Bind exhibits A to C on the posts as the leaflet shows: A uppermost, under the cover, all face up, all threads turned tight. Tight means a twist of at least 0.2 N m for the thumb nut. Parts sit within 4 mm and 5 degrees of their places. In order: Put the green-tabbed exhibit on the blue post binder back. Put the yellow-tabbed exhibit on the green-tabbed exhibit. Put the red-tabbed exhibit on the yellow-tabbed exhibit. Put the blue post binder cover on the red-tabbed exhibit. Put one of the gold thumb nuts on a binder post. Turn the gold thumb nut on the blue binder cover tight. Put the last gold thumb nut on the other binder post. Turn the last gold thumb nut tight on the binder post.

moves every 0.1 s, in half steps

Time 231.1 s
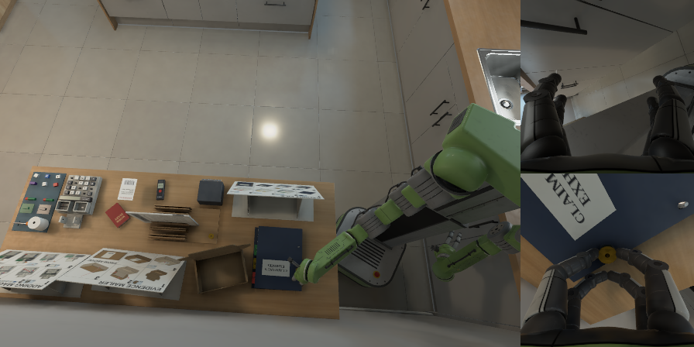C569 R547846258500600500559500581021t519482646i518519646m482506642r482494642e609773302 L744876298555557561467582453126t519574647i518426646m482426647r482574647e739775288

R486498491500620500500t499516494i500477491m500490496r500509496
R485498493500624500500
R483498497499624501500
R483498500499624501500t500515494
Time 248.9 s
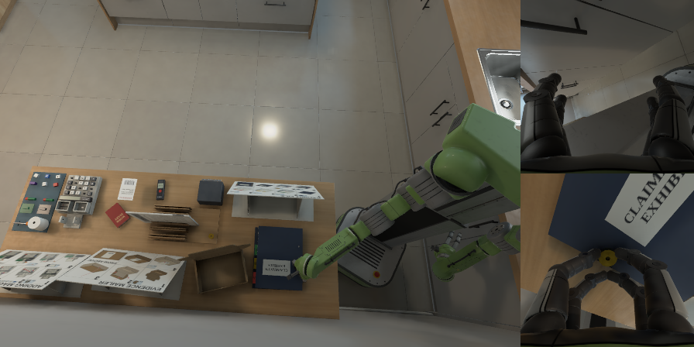C569 R547846262500600500451500587018t518484646i518518647m482505642r482494642e610764303 L744876298555557561467582453126t519574647i518426646m482426647r482574647e738775287

Ri498478491m500492496r500508496
Rt500511495i498483493m500494497r500506497
Rt500504498i499494498m500498499r500502499
Rt500499500i500501500m500501500r500499500
Rt500499500i500501500m500501500r500499500
Rt500499500i500501500m500502500r500498500
Rt500498500i500502500m500502500r500498500
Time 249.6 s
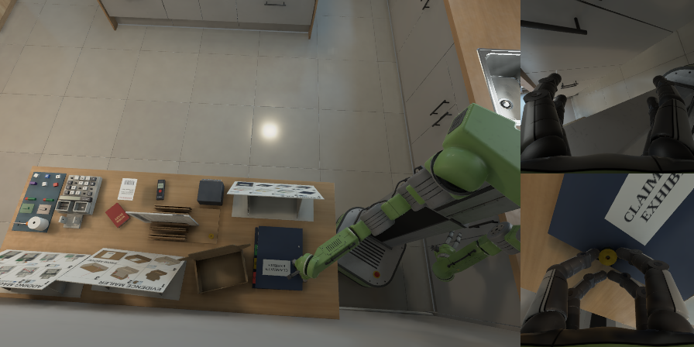C569 R548846263500600500451500587023t518482647i518521647m482507643r482491643e610764303 L744876298555557561467582453126t519574647i518426646m482426647r482574647e738775287

Rt500495500i500505500m500508501r500493501
Rt500493500i500507500m500513503r500488503
Rt500495500i500507500m500513503r500488503
Rt500498500i500507500m500510503r500491503
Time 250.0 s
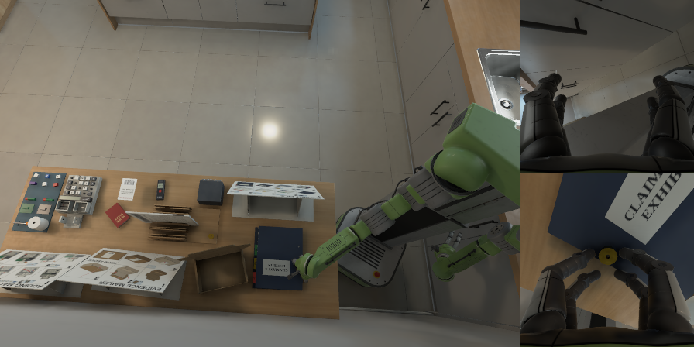C569 R548846263500600500451500587033t518475647i518525646m482518645r482482645e611764304 L744876298554557561467582453126t519574647i518426646m482426647r482574647e738775287

R500498500500498500500t500499500i500506500m500507501r500494501
R499492501500482500500t500498500i500506500m500505501r500495501
R497482503500464500500i500502500
R497468506500440500500i500497500m500502500
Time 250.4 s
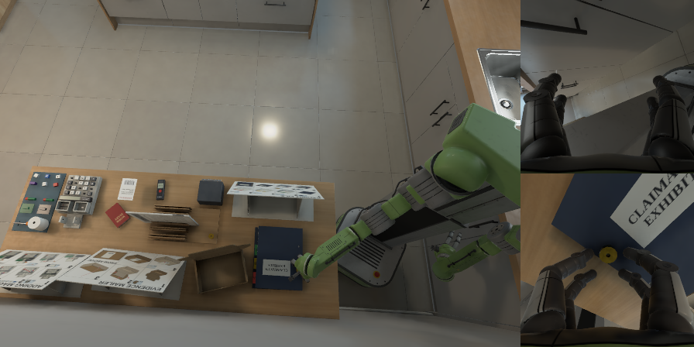C569 R548844263500600500436500577041t518474647i518531646m482525647r482475647e611764304 L744876298555557561467582453126t519574647i518426646m482426647r482574647e738775287

R496460507500422500500
R494456506500410500500m500501500r500499500
R493456504500404500500i500498500
R490456498501402501500
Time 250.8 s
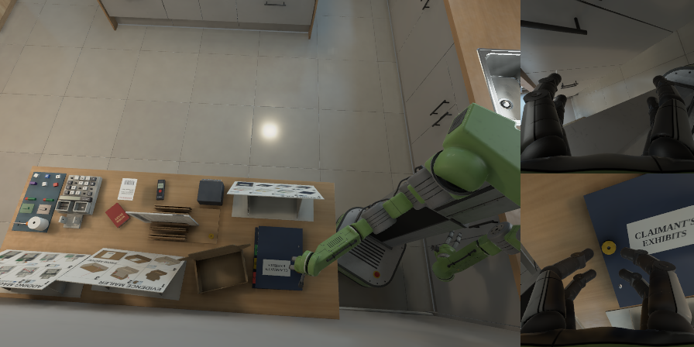C569 R546836264500600499405500530038t518473647i518527646m482526646r482474647e612763305 L744876298555557561467582453126t519574647i518426646m482426647r482574647e738775287

R487456493503402503500
R486454483504402504500
R486452477504402504500e490500487
R486450474504402507500
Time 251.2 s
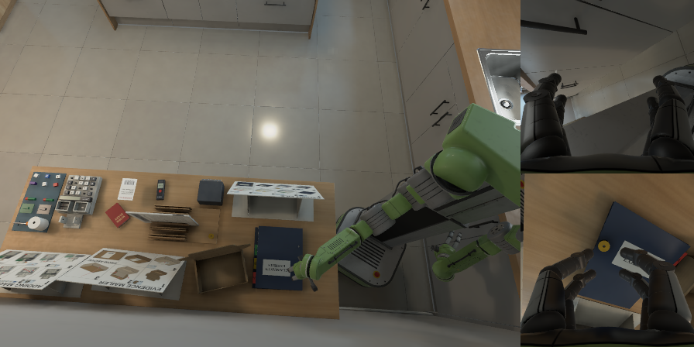C569 R543825260496600501412496452037t518473647i518526646m482526647r482474647e610763303 L744876298554557561467582453126t519574647i518426646m482426647r482574647e738775287

R489450474504402507500
R489448472507402507500
R490450473508402509500
R490450473510402510500
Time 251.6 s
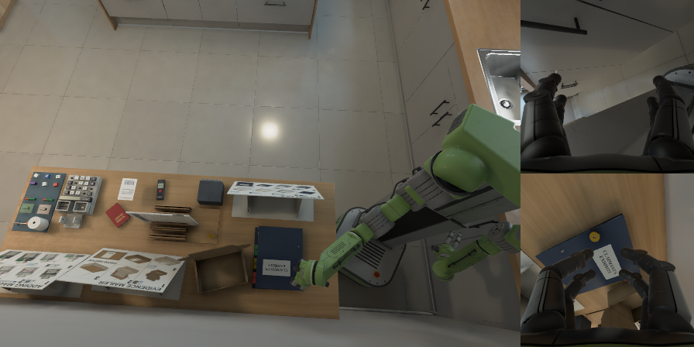C569 R541816255490600500458496410037t518473647i518526646m482526647r482474647e609762300 L744876298554557561467582453126t519574647i518426646m482426647r482574647e739775288

R493450473510404510500
R495448474511404511500
R496448476513404513500
R499446476515402513500
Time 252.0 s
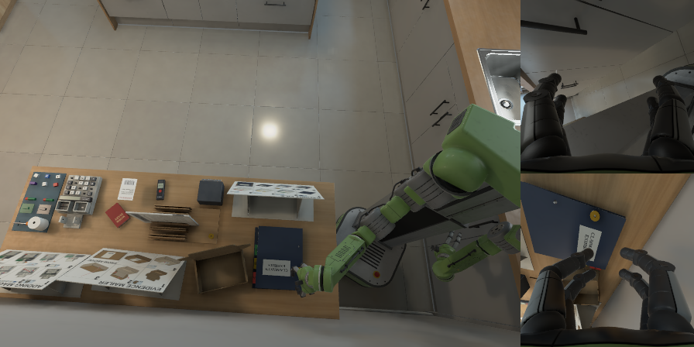C569 R539804249481598498535505406037t518473647i518526646m482526647r482474647e608761298 L744876298555557561467582453126t519574647i518426646m482426647r482574647e739775288

R500444477515404513500
R503444480518404513500e499504490 Le499500499
R504444482520404514500
R506446483521406516500
